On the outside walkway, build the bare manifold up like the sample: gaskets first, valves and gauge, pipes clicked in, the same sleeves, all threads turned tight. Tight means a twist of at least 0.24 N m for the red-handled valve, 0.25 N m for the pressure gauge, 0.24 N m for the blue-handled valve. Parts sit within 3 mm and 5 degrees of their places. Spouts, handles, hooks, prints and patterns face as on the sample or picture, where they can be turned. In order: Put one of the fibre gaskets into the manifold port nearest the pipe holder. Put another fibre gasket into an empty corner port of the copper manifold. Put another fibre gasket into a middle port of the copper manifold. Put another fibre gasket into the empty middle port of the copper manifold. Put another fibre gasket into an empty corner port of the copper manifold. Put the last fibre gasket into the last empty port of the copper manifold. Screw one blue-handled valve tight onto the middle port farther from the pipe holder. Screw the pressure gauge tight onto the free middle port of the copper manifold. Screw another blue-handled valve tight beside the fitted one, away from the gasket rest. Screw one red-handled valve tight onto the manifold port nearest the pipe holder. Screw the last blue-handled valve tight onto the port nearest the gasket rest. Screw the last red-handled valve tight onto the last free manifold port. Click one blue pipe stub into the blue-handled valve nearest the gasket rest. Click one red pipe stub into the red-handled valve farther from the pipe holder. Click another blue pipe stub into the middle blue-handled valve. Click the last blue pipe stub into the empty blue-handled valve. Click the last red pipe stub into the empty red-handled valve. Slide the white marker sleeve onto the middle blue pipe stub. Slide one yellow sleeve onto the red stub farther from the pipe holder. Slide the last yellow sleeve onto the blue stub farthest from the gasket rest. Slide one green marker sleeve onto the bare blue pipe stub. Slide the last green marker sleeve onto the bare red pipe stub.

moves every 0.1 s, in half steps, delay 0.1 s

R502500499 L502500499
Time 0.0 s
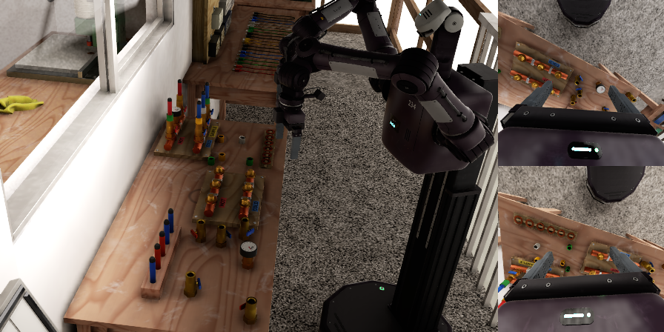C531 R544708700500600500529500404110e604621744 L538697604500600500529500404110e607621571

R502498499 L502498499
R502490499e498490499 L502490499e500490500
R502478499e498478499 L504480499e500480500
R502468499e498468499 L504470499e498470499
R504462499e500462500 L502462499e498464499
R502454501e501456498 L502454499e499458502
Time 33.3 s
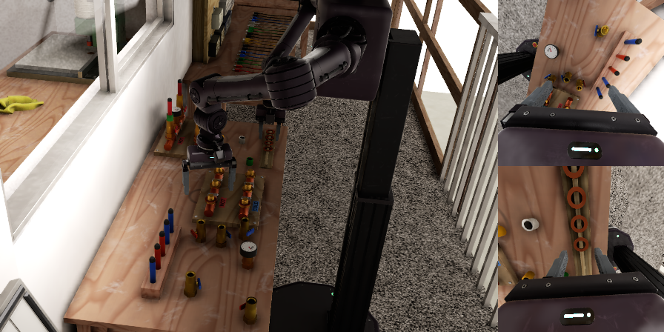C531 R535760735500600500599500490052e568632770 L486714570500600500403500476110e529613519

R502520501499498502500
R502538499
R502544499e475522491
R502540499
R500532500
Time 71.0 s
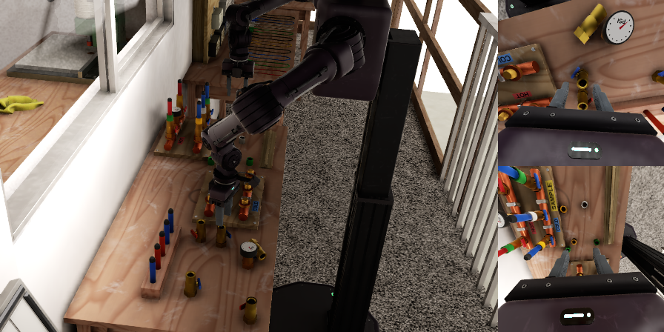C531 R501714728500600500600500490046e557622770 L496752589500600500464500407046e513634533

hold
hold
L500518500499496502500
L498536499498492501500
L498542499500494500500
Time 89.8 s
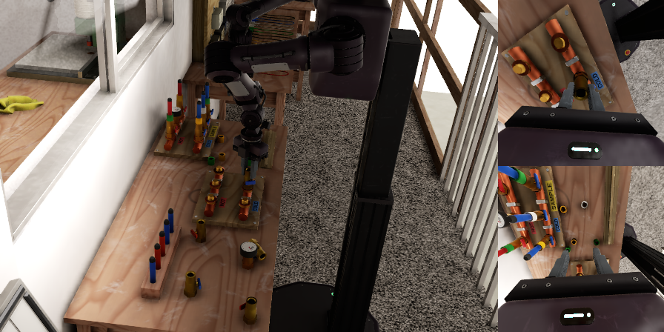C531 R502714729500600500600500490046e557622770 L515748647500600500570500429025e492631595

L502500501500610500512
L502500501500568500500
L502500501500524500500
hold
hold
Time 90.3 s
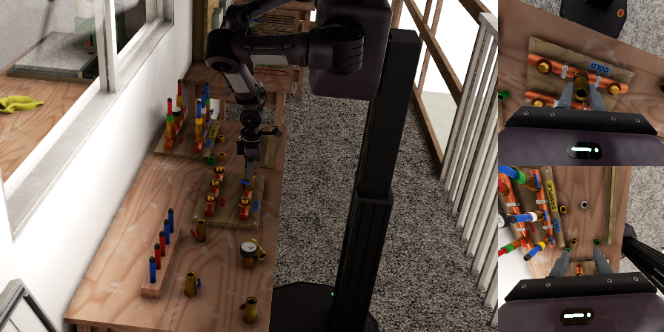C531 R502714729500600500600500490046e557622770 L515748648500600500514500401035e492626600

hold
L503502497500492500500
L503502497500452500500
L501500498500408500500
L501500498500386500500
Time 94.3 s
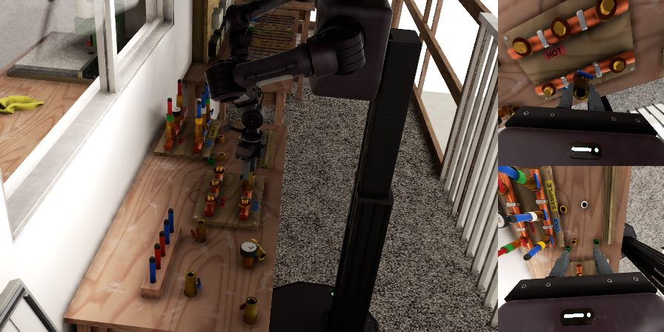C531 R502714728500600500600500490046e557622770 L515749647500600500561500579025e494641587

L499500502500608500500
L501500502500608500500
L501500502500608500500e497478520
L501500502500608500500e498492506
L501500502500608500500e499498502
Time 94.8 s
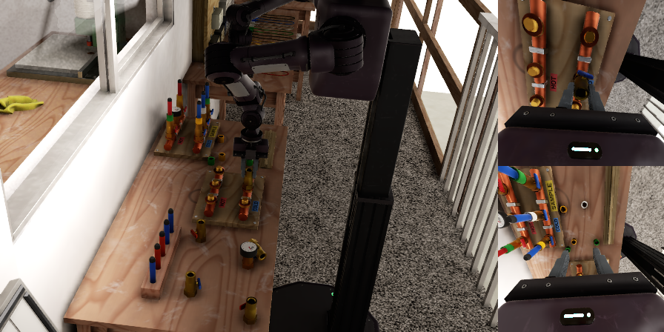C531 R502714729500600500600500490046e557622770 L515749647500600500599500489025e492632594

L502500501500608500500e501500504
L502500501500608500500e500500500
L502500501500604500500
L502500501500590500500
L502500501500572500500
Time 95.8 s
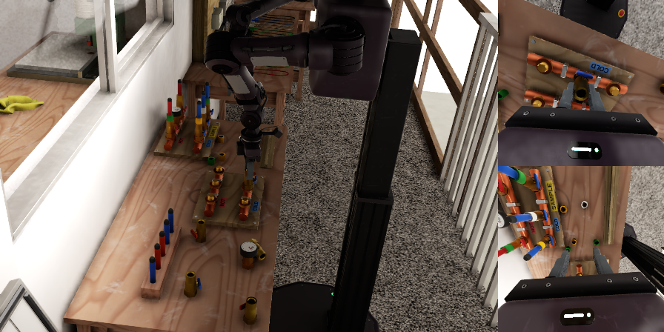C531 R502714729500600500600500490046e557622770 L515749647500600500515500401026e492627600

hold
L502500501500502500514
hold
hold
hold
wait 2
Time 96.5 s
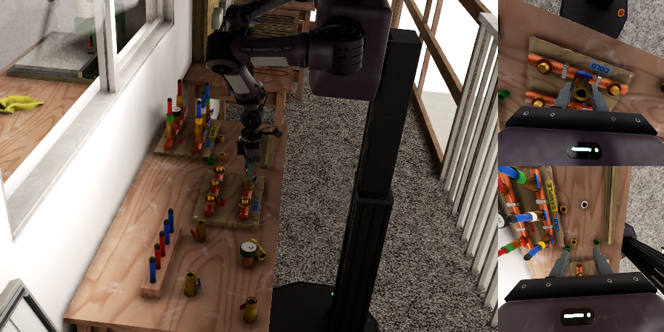C531 R502714729500600500600500490046e557622770 L515749648500600500514500401040e492627600

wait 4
L501502496
hold
hold
hold
L502470494500490500500
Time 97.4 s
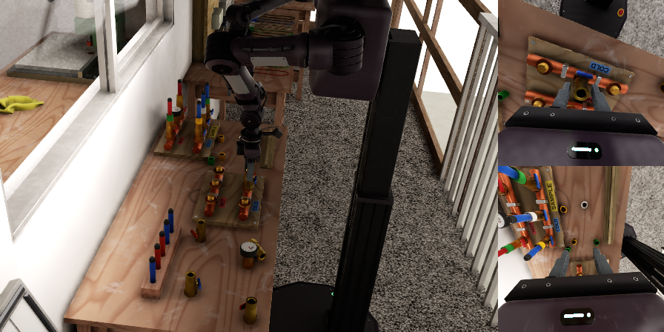C531 R502714729500600500600500490046e557622770 L515749647500600500514500401040e492627600

L502442484500476500526
L502448453500448500500
L503468420500420500500
L502482401500412500500e501508380
L503492395500418500500e515522365
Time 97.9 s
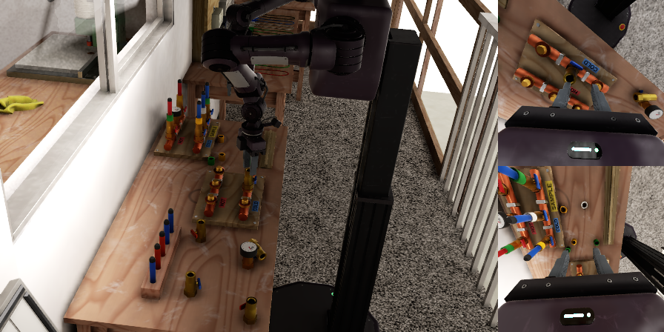C531 R502714729500600500600500490046e557622770 L515739638500600500549500413040e490622586

L505498396500424500500e534534358
L505502396500424500500e548526360
L503506395500426500500e563518366
L503508397500428500500e575512373
L503510397500428500500e587506385
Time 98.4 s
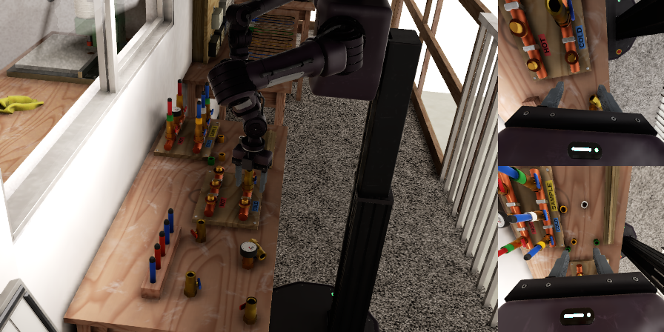C531 R502714729500600500600500490046e557622770 L515738610500600500595500470066e500628548

L503512397500426500500e601504393
L503518397500426500500
L503522397498424499500
L502528401498422499500
L502534409499422502500
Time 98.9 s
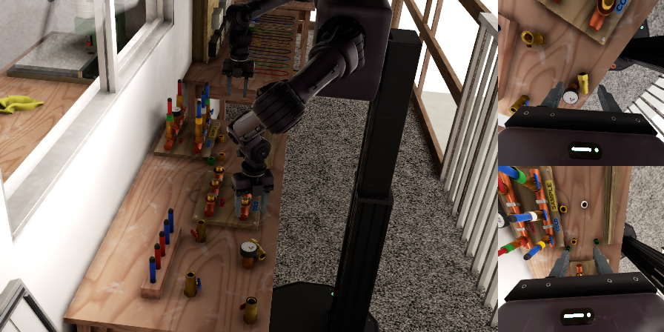C531 R502714728500600500600500490046e557622770 L516742582501600500592499539066e526628522

L502540432499430502500
L503540457500444500500
L501526480500468500500
hold
hold
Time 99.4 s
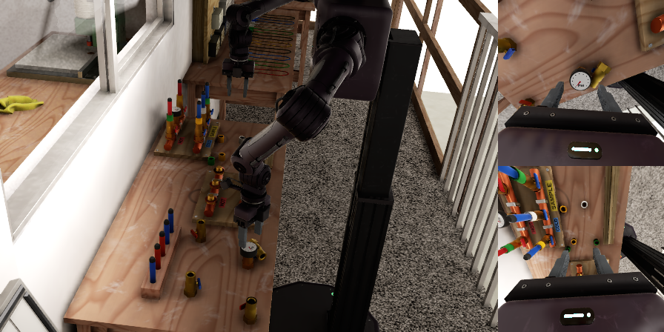C531 R502714728500600500600500490046e557622770 L516751566500600500556499583066e537628517

hold
hold
hold
L501500502
hold
L501500502
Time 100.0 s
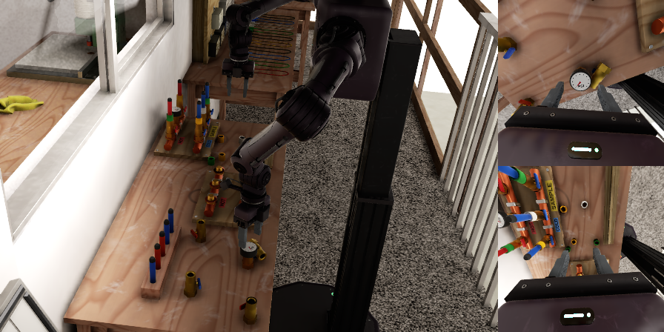C531 R502714728500600500600500490046e557622770 L516751566500600500556500583066e536628517

hold
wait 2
L502504499500488500500
L501510498500474500500
L501518498500472500500
L501524498500476500500
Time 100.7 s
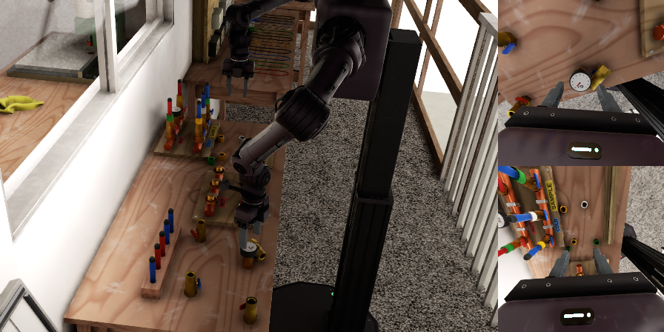C531 R502714728500600500600500490046e557622770 L516752566500600500548500588066e536628517

L500530500500486500500
L502534501
L502532501e480512511
L502524499499500502500e485510510
L501512498e492506506
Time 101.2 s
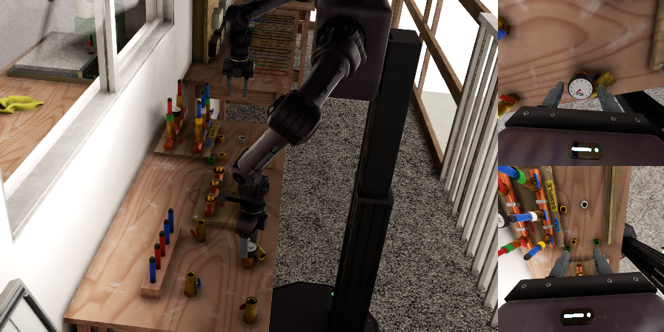C531 R502714728500600500600500490046e557622770 L516760566501600500538500593066e532632520

L504504499500500500500
hold
L502500501500500500460
L502502501500500500460
L502502501500500500460
hold
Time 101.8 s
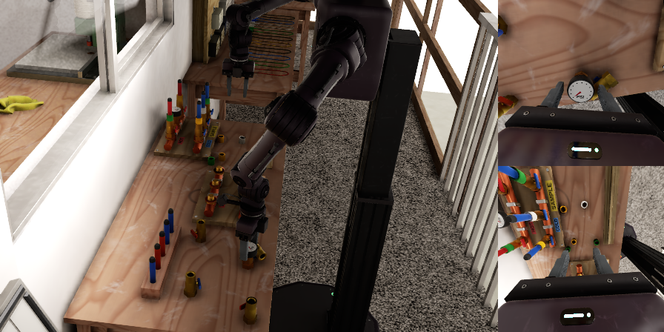C531 R502714728500600500600500490046e557622770 L516761566500600500538500593066e531633520

L500500500500500500460
L500500500500500500490
L500500500500500500490
L502500501500500500490
hold
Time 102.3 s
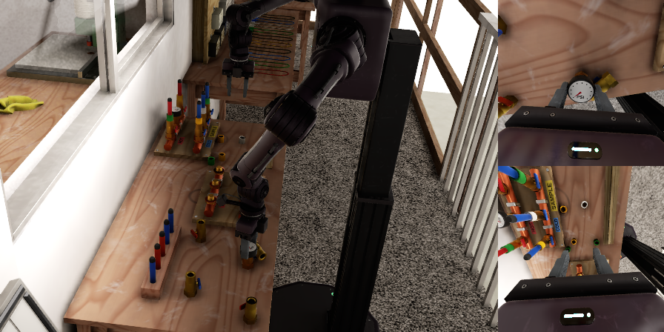C531 R502714728500600500600500490046e557622770 L516761566500600500538500593048e531633520

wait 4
L502466499
L501430502
L495412517499496502500
L491416535500494500500
L481432561500492500500
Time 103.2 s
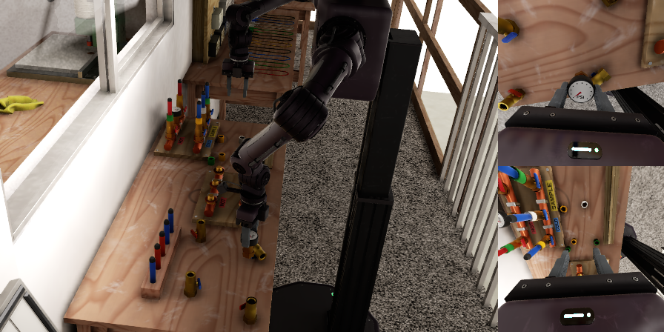C531 R502714728500600500600500490046e557622770 L515749567500600500537500593048e536627517

L474450582500492500500
L471464592500492500500e416512550
L470472596500492500500
L470478597500492500500
L470482597500492500500
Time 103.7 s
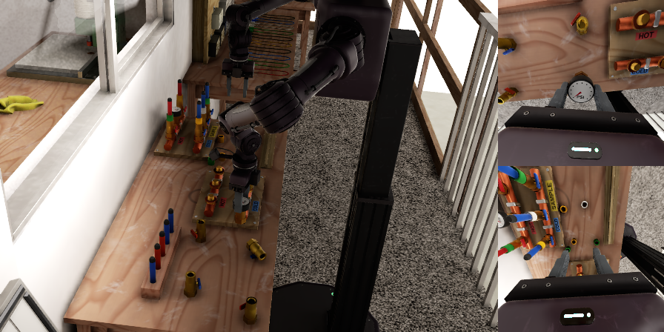C531 R502714728500600500600500490046e557622770 L508736589500600500530500596048e521629526

L470484597500492500500
L470488597500492500500
L470490597502492501500
L470492596502492501500e453510591
L470492596500492500500e457504592
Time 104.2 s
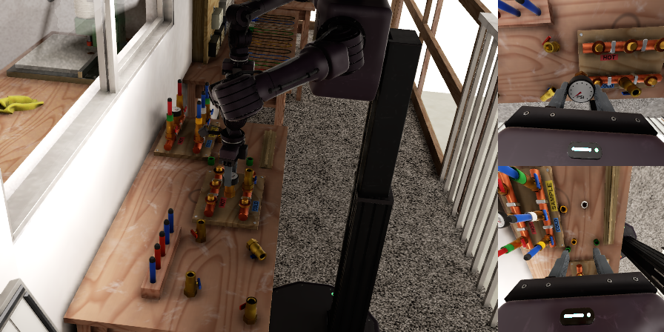C531 R502714729500600500600500490046e557622770 L499732616500600500522500597048e502634548

L470494597499492502500
L470496597499492502500
L471498594502492501500e479498594
L475502576502492501500e484486583
L483504556502492501500e492490562
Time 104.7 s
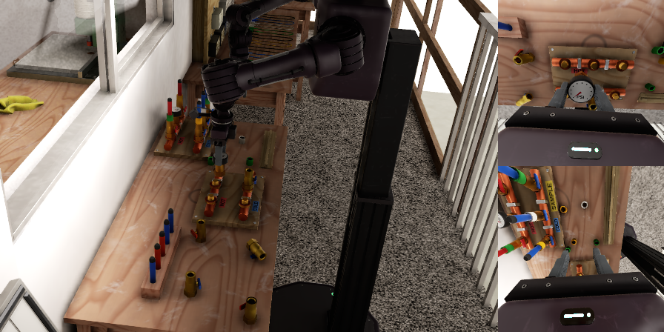C531 R502714729500600500600500490046e557622770 L490731642500600500515500599048e493635574

L492502529
hold
hold
hold
hold
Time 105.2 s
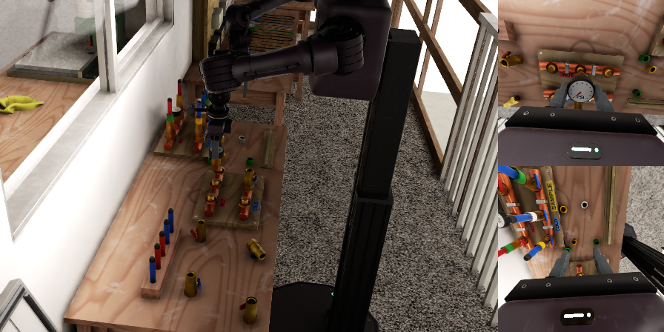C531 R502714729500600500600500490046e557622770 L488731650500600500511499599048e492634582

hold
hold
hold
hold
L501524498
L499550498498500501500
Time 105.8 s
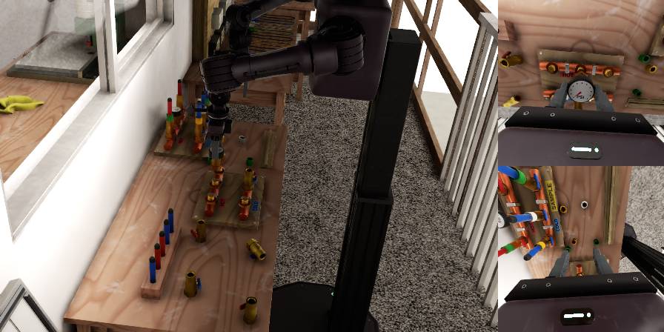C531 R502714729500600500600500490046e557622770 L487732650500600501511499599048e492634582

L501554498
L502546499
L503536497
L502526499
L502514499
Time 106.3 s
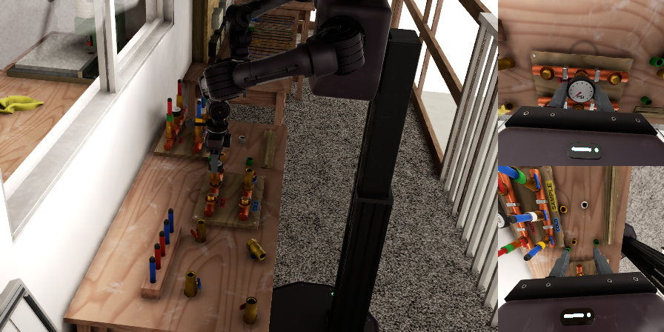C531 R502714729500600500600500490046e557622770 L487745650500600499511501599048e494640585

hold
hold
L501504498500546500500
L502504499501592498500
L502504499500608500500
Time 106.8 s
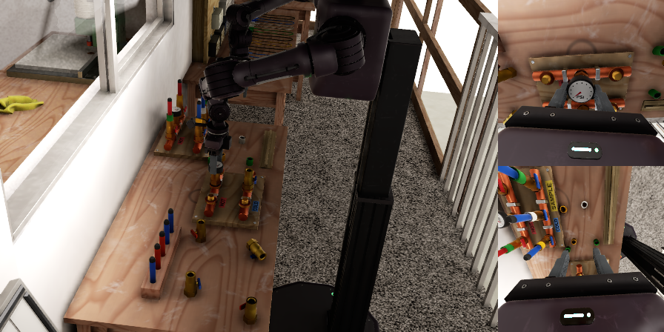C531 R502714728500600500600500490046e557622770 L487745650500600499534501594048e494640586

L502504499502610501500
L502504499500610500500
L502504499501612498500e493458525
L502504499501612498500e497476520
L502504499500612500500e499492504
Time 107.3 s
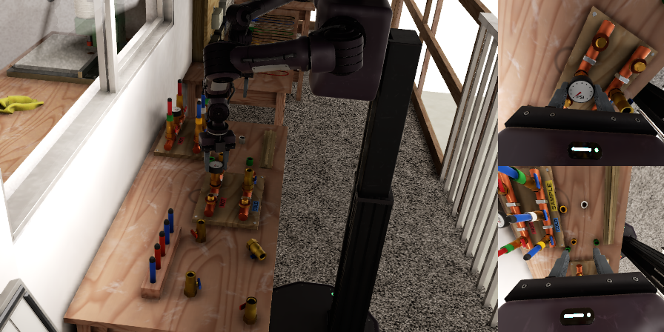C531 R502714729500600500600500490046e557622770 L487746650499600500598501519048e491630592

L502504499500612500500e500498500
L502504499501612498500e500500506
L502504499501612498500
L502504499500610500500
L504504499500610500500
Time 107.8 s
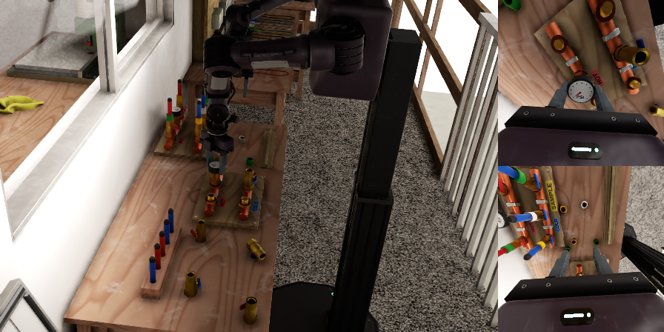C531 R502714728500600500600500490046e557622770 L487746650500600501566501425048e491627594

L502504499500604500500
L502504499500566500500
L503502497500524500500
hold
hold
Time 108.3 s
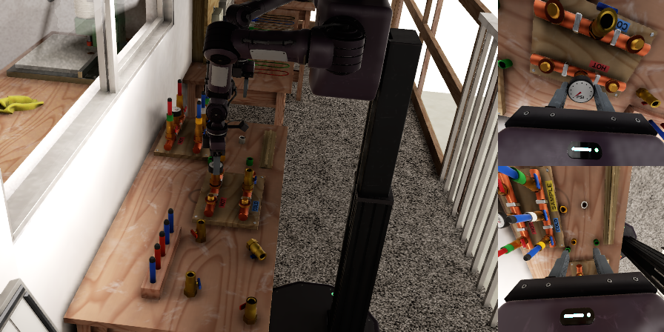C531 R502714729500600500600500490046e557622770 L487746650500600501513501401048e491621599

L503504497500502500511
hold
hold
hold
L502502499
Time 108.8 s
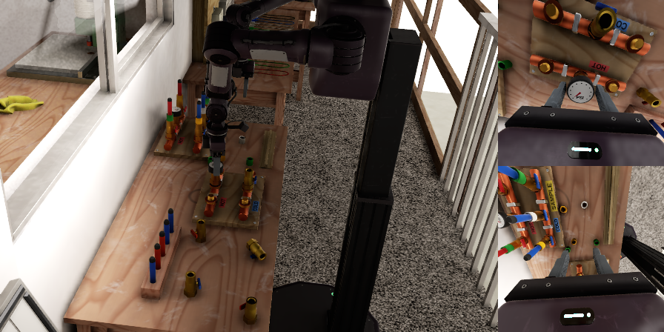C531 R502714729500600500600500490046e557622770 L487746650500600501512500401059e491621600

hold
L502498499500472500500
L502498499500426500500
L502500499500394500500
L501500498500384500500
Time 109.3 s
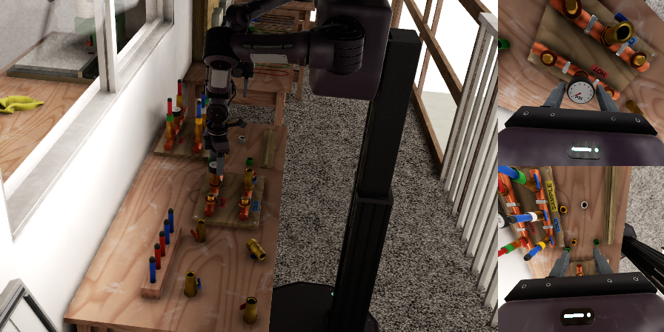C531 R502714729500600500600500490046e557622770 L487746650500600500547500411059e491623597

L501500498500382500500
L501500498500382500500
L501500498500382500500
L501500498500384500500
L502502499500384500500
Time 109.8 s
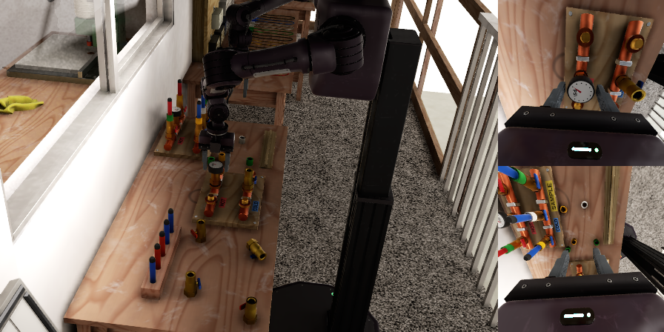C531 R502714729500600500600500490046e557622770 L487746650500600500600500503059e492634589

L502502499499384502500
L502500499499382502500
L501500498500382500500
L502500499500382500500
L502500499500382500500
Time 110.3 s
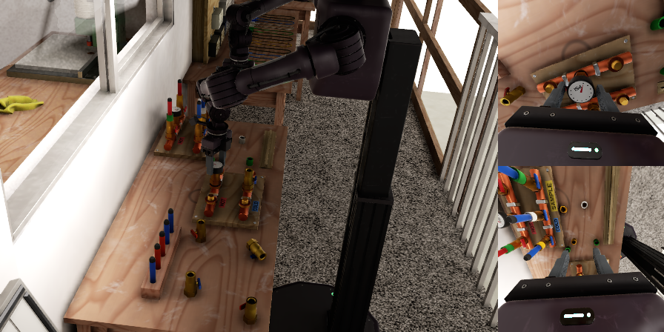C531 R502714729500600500600500490046e557622770 L487746650500600500542500591059e495645584

L502500499500382500500
L502502499500382500500
L502502499500384500500
L502500499500384500500
L501500498500382500500e504510499
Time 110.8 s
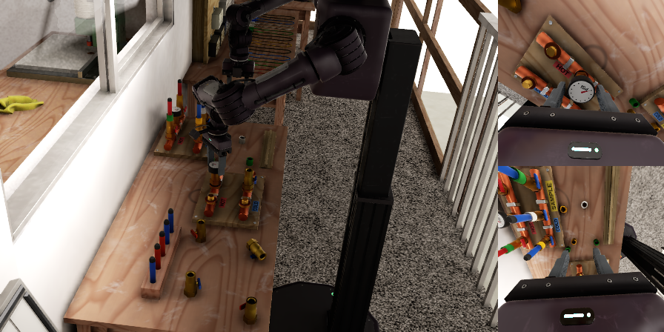C531 R502714729500600500600500490046e557622770 L487746650501600500437500578059e500654581

L501500498500382500500e498498501
L501500498499382502500e498498501
L504500499500382500500e499500502
L502500499500382500500e502504501
L502500499500382500500e502500501
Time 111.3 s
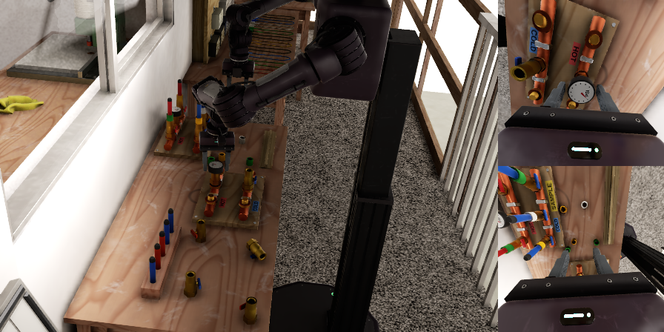C531 R502714729500600500600500490046e557622770 L487746650500600500403500478059e501656581

L502502499500410500460
L501500498500456500460
L502500499500490500460
hold
L502500499500500500460
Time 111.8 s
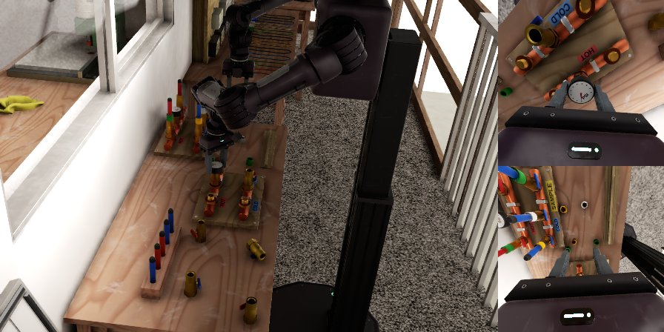C531 R502714729500600500600500490046e557622770 L487746650500600500427500432049e502657581

L502500499500500500490
L502500499500528500490
L502500499500574500490e484476504
L502500499500606500500
L502500499500616500500
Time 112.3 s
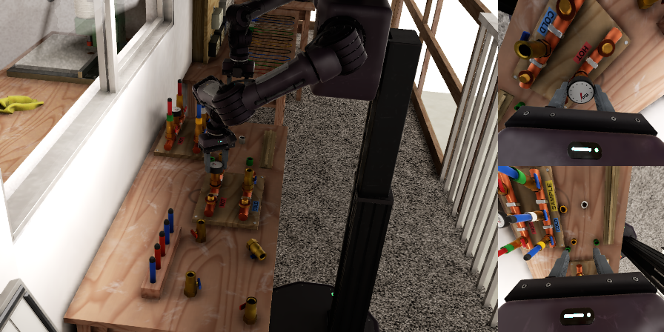C531 R502714729500600500600500490046e557622770 L487746650500600500407500462049e500654581

L502500499500618500500
L502500499500618500500
L502500499500618500500e484464514
L502500499500618500500
L504500499500618500500
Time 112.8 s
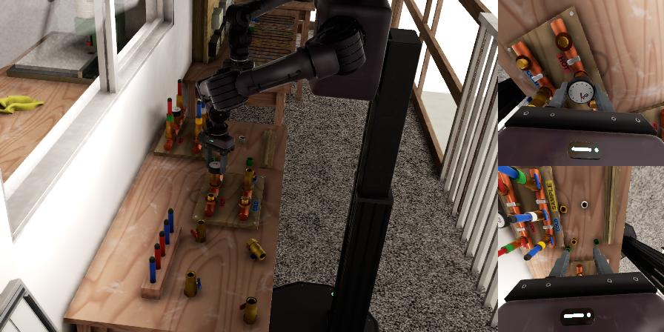C531 R502714729500600500600500490046e557622770 L487746650500600500425500566049e496646584

L504500499500616500500
L504500499500618500500e486460521
L504500499500618500500
L504500499500618500500
L505500497500618500500
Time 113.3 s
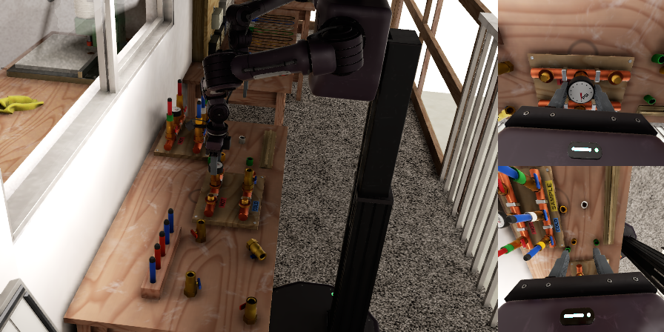C531 R502714729500600500600500490046e558622770 L487746650500600500526500597049e492636589

L503500497500618500500
L503500497500616500500e497474518
L503500497500618500500e499490510
L503500497500618500500e500498500
L503500497500618500500e500504500
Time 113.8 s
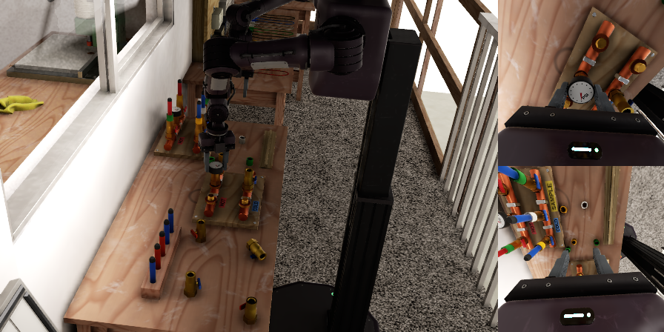C531 R502714729500600500600500490046e558622770 L487746650500600500598500519049e491628593

L503500497500618500500e500502500
L503500497500616500500e500500506
L503500497500616500500
L503500497500618500500
L502500499500618500500
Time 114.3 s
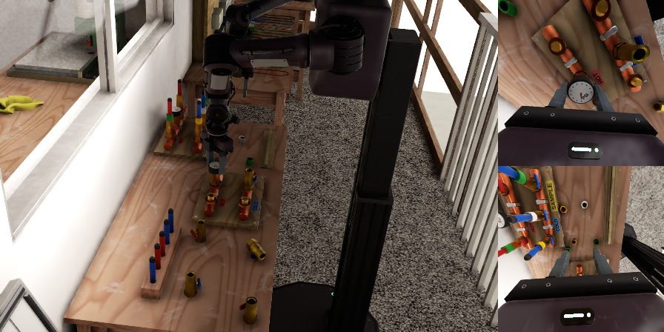C531 R502714729500600500600500490046e557622770 L487746650500600500561500421049e491626595

L501500498499592502511
L501500498499544502500
hold
hold
hold
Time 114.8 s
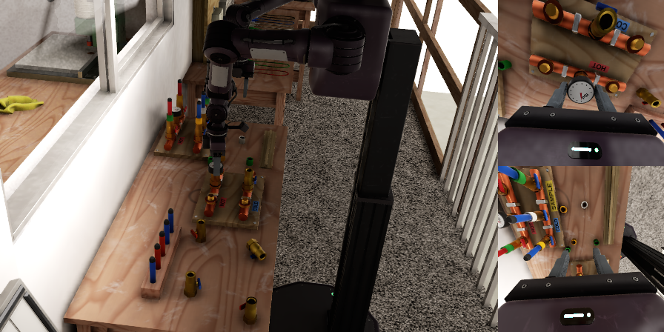C531 R502714729500600500600500490046e557622770 L487746650500600500512500401059e491620601

L502500499
L502500499500474500500
L502500499500428500500
L501500498502394501500
L501500498502384501500e501558451
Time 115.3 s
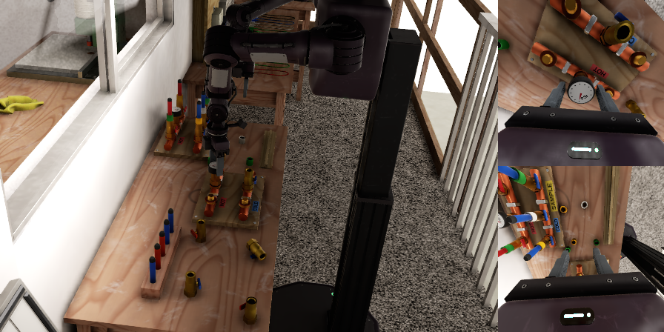C531 R502714729500600500600500490046e557622770 L488746650500600500546500411060e491623598

L501502496500384500500
L501502496500384500500
L502500499500384500500
L502500499500384500500
L501500498500384500500
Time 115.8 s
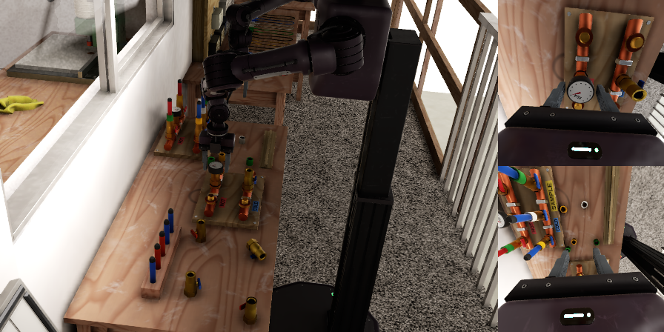C531 R502714729500600500600500490046e557622770 L487746650500600500600500501060e492636588

L501500498500384500500
L502500499500384500500e511528490
L502500499500384500500
L502500499500384500500
L502502499500384500500
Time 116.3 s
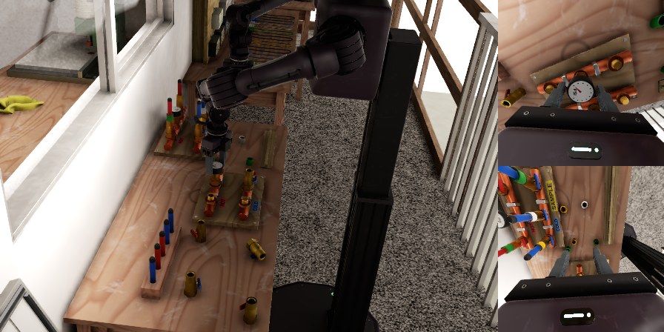C531 R502714729500600500600500490046e557622770 L487746650500600500544500590060e495645584

L502502499500382500500
L502500499500384500500
L501500498500384500500
L501500498500384500500
L503502497498384499500e508516500
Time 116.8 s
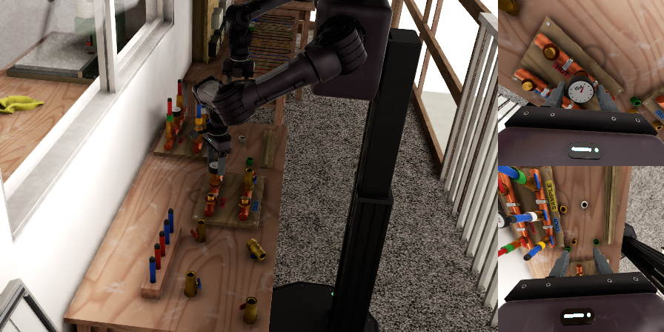C531 R502714729500600500600500490046e557622770 L487746650500600500440500580060e500654581

L502500499498384499500e497498503
L500500500499384502500e499498502
L502500499500384500500e502502501
L503500497500384500500e500502500
L501500498500382500500e502504499
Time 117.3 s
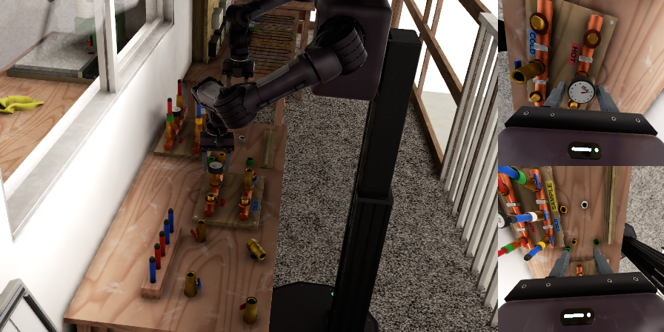C531 R502714729500600500600500490046e557622770 L487746650501600500401501483060e502656581

L502500499500408500460
L502500499500458500460
L502502499500490500460
L501500498500500500460
L502500499500500500490
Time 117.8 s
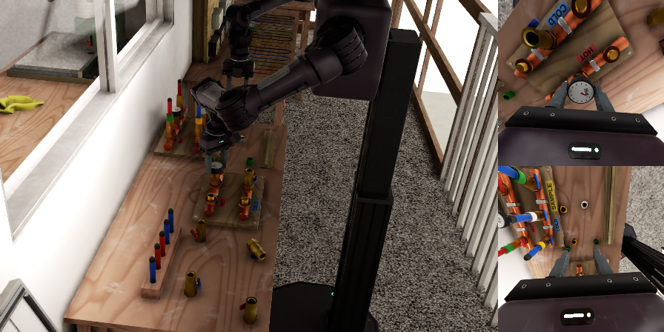C531 R502714729500600500600500490046e557622770 L487746650500600500424500435049e502658581

L502500499500500500490
L502500499500500500490
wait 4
L502500499500550500500
L502500499500598500500
L502500499500616500500e480466507
L502500499500616500500
